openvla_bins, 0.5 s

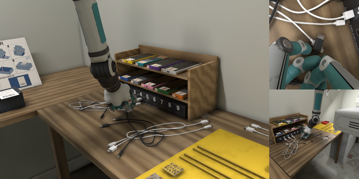R -38 76 1067, 26 59 76, 85 23 -47, 21, tips 0 -21 144, -21 7 91, 12 17 146, 13 1 116, 10 -10 115. Base. Camera 459, -7 -94 -34

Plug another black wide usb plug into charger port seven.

132 137 135 127 113 121 32 128 129 127 128 128 128 128 128 128 128 128 128 128 128 128 128 128 128
